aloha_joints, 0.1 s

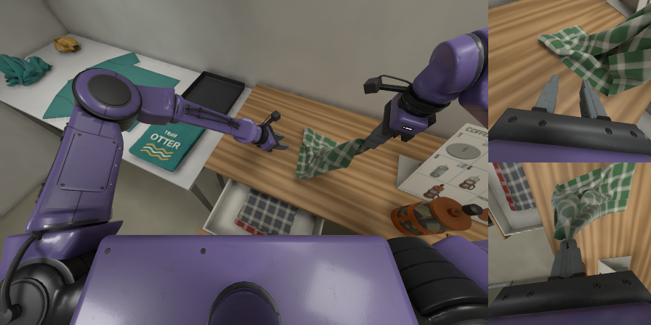R joints 142 85 62 127 57 136 -72, 364 -338 1167, 0 0 -100, 90 -43 0, 2. L joints 107 5 49 93 -26 1 136, 498 -156 974, 22 -75 -62, -96 -28 0, 38. Torso joints 823. Base. Head 0 62. Camera 114 0 1521, 47 0 -88, 0 -100 0
[1.866, 0.092, 0.849, 1.621, -0.459, 0.016, 2.366, 0.40, 2.485, 1.485, 1.076, 2.208, 0.990, 2.370, -1.265, 0.02, 0.823, 0.000, 0.000, 0.000, 0.001, 1.083]

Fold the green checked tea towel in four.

[1.866, 0.091, 0.848, 1.621, -0.459, 0.016, 2.366, 0.40, 2.496, 1.460, 1.085, 2.187, 1.002, 2.386, -1.271, 0.01, 0.823, 0.000, 0.000, 0.000, 0.001, 1.082]
